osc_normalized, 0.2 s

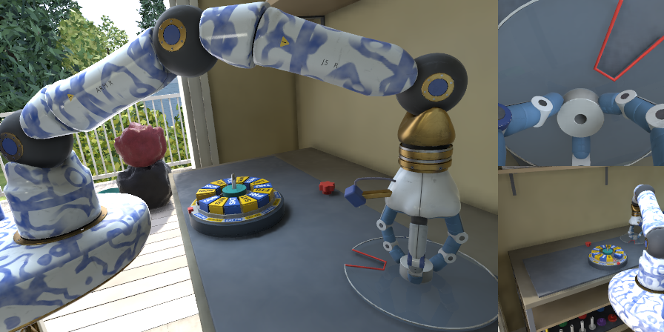R 444 -497 36, 0 0 -100, 94 35 0, 36, tips 0 -26 146, 22 13 146, -22 13 145. Base. Camera 46 -650 318, 57 77 -29, 78 -62 -10

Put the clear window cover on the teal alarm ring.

[-0.010, 0.104, 0.074, 0.000, -0.001, 0.055, 0.71, 0.000, -0.007, 0.000, 0.011, 0.002, 0.012, 0.000, 0.000, 0.000, 0.000, 0.000, 0.000]
